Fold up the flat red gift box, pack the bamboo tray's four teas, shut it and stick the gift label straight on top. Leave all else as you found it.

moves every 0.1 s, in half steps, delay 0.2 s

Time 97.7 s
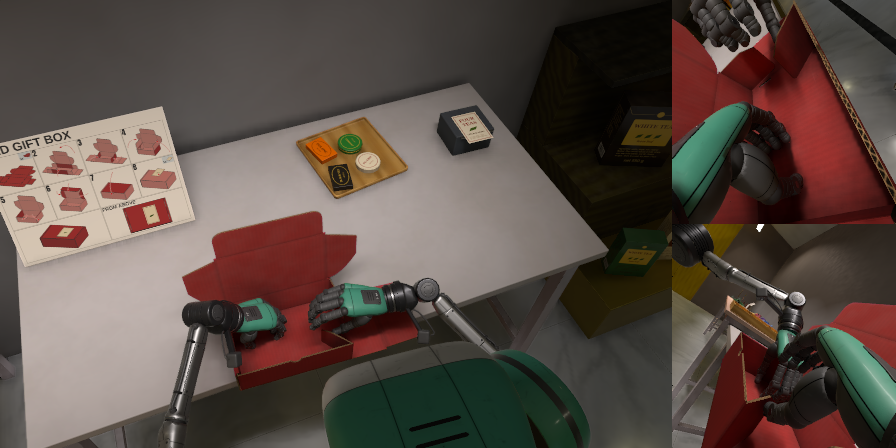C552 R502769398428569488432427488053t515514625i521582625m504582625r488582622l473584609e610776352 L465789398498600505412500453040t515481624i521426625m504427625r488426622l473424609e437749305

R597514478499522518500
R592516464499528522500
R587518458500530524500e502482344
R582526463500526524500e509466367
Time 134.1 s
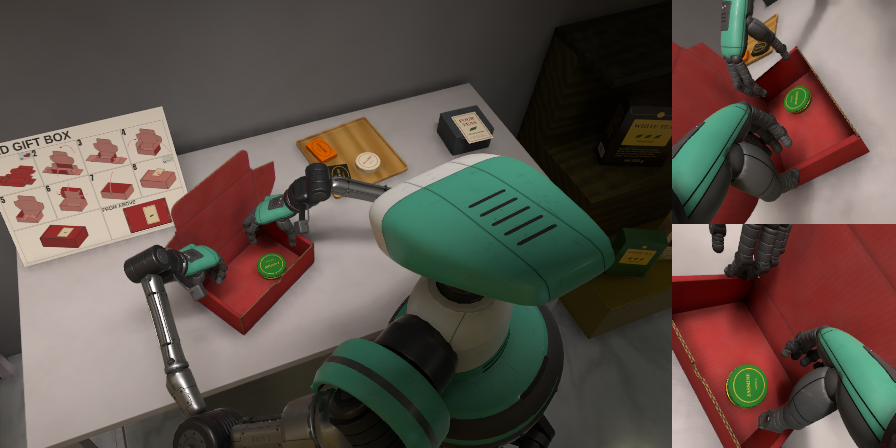C552 R469762453500600501400499509074t515504625i521592626m504593625r488593622l472590609e573747462 L437763416500600500443500418027t514475624i521432625m504431626r487431622l473430609e454736326

R570524592500482500500t500505500i500497500m500499500
R570524592500482500500t499500500i500501500m500499500
R570524592500480500500t500504500i500499500
R566522594500482498500t500499500i500499500m500499500
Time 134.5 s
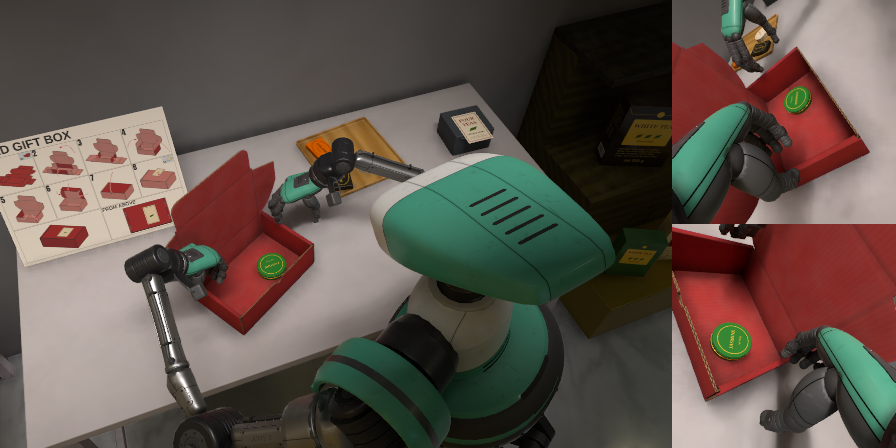C552 R484766471499600501400499496068t515507625i521589626m504590625r488589622l472590609e590743466 L437763416500600500443500418027t514475624i521432625m504431626r487431622l473430609e454736326

R560520598500486498500
R551514603500490500500m500499500
R541508608500494500500
R531504612502496500500
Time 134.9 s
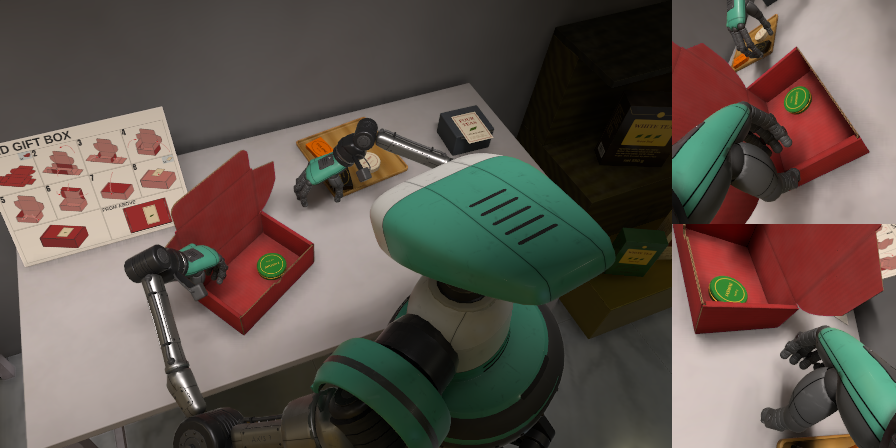C552 R497771491499600500401500484067t515507625i521588626m504589625r488589622l472590609e598738469 L437763416500600500443500418027t514475624i521432625m504431626r487431622l473430609e454736326

R529504612502496498500
R525504601
R521502583502498500500
R513502547
